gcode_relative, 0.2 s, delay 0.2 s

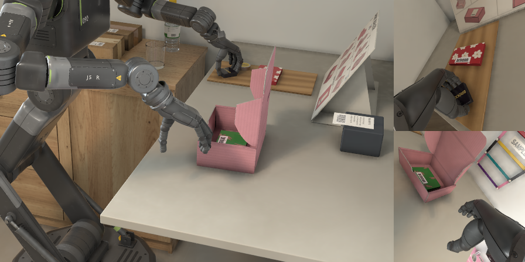R 446 -308 972, 0 0 -100, 88 48 0, 80, tips 15 -1 124, 21 94 126, 4 94 126, -12 95 122, -28 95 107. L 372 471 865, 0 0 -100, -72 -70 0, 53, tips 15 -12 124, 21 -80 125, 4 -80 125, -13 -81 122, -27 -82 109. Base. Camera 820 -1547 1680, -24 86 -46, 96 28 4

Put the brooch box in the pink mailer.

T1 G91 G1 X0.0 Y0.0 Z0.0 A0.0 B0.0 C0.0 S79.1
T2 G91 G1 X0.0 Y0.0 Z0.0 A0.0 B0.0 C0.0 S36.3
T2 M100 (thumb) 0.1 -7.2 -0.9
T2 M100 (index) 0.0 2.6 0.1
T2 M100 (middle) -0.9 2.1 0.2
T2 M100 (ring) 0.0 -1.4 -0.9
